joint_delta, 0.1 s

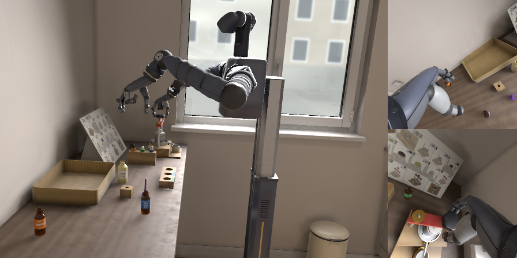R joints 84 94 -104 120 45 -52 64, 439 -460 237, 0 -1 -100, 94 -33 0, 57, tips 15 10 124, 24 83 125, 6 82 125, -10 40 66, -22 39 59. L joints 60 80 -42 118 72 -79 36, 489 371 414, 0 0 -100, -100 0 0, 73, tips 15 -3 125, 24 -91 126, 7 -91 125, -10 -40 66, -22 -39 59. Torso joints 891. Base. Camera 298 1838 682, -3 -98 -22, -100 1 6

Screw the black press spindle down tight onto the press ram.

R503525506456660617206500t500500500i500500500m500500500r500500500l501501500 L503498501498501496499501t500501500i500500500m500500500r500500500l500500500 T498 B500500500
